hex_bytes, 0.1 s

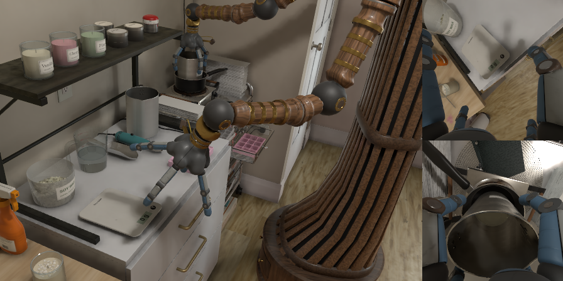R -57 696 2008, 0 100 0, -83 0 -55, 157, tips 0 -89 179, 88 0 179, 0 88 179, -88 0 179. L -75 691 937, -45 89 10, 40 10 91, 195, tips 0 110 179, 146 0 157, 0 -109 179, -146 0 158. Camera 992, 4 50 87, 100 -8 0

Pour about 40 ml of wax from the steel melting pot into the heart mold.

80080080080080080038D8008418017D58008018007D580182B800801800800800800800800000800800800800800800800800800800800800
